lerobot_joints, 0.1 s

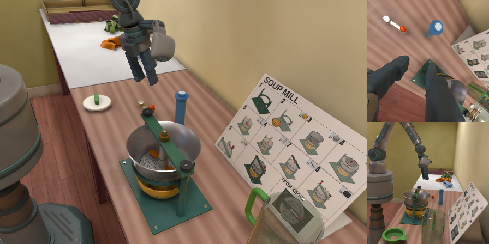R joints 42 23 121 -6 19 141, 412 -352 1018, 19 -21 -96, 2 -97 22, 43. Torso joints 256. Camera -125 -855 1413, 66 45 -60, 61 -79 8
{"j1.pos": 41.8, "j2.pos": 23.1, "j3.pos": 121.5, "j4.pos": -5.6, "j5.pos": 18.7, "j6.pos": 140.7, "grip.pos": 47, "t1.pos": 256.0}

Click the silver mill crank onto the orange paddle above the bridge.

{"j1.pos": 36.1, "j2.pos": 22.5, "j3.pos": 123.5, "j4.pos": -4.8, "j5.pos": 13.1, "j6.pos": 131.0, "grip.pos": 47, "t1.pos": 256.0}
